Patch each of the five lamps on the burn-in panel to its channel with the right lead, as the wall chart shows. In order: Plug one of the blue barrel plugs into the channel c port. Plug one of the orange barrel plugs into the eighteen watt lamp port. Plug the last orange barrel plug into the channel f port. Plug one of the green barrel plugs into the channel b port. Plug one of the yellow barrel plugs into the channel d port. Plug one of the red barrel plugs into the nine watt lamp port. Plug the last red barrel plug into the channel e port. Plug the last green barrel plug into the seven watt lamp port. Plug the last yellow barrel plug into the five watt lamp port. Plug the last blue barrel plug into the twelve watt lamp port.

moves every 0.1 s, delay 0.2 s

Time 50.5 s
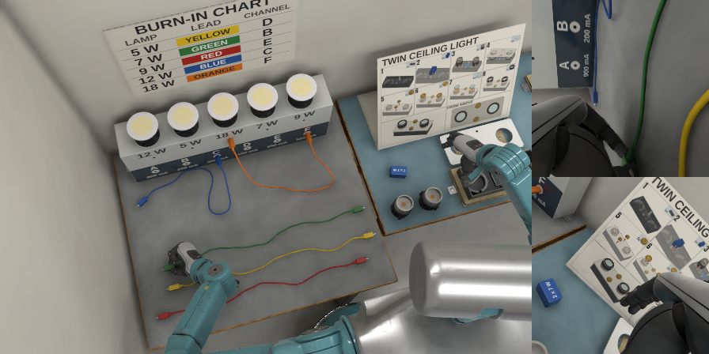C569 R627823386502600493474508596096t515488623i521606624m504606625e676817328 L438859326436574480530500404000t515463622i516440623m507457568e458783253

hold
L500503499t503481493i504521492m500499498
hold
hold
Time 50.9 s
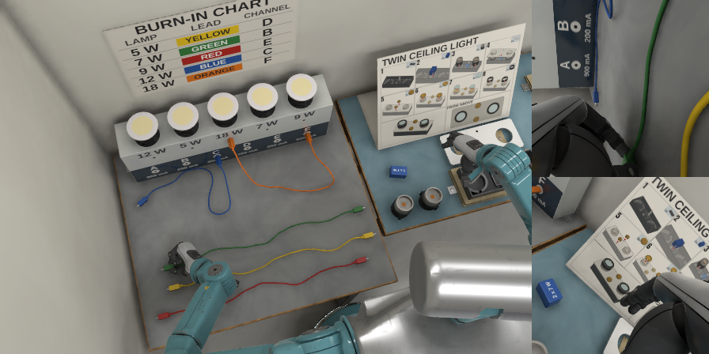C569 R627823386502600493474508596096t515488623i521606624m504606625e676817328 L437858326435574480530501405000t515464622i518441624m507457565e457783253

L505507498
L505499498498502498500t505481492i495516492m500499499
L505489499497505499500
L502481506496510501500
